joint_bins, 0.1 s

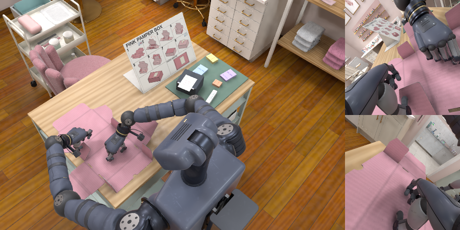R joints 59 28 -81 80 92 -51 -50, 508 -22 839, 1 2 -100, -1 100 2, 26, tips 17 18 106, 16 76 108, 6 43 74, -10 40 67, -21 39 60. L joints 62 17 -67 46 105 -56 -69, 651 52 878, 4 -17 -98, -21 96 -17, 26, tips 15 -18 107, 17 -75 107, 6 -44 74, -10 -40 66, -21 -39 60. Torso joints 752. Base. Camera -181 371 2233, 39 -44 -81, -72 -69 3

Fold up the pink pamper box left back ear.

128 128 128 127 128 128 128 78 128 128 128 128 128 128 128 128 128 128 128 128 128 128 128 127 124 128 122 128 129 125 69 128 128 128 128 128 128 128 128 128 128 128 128 128 128 128 128 128 128 128
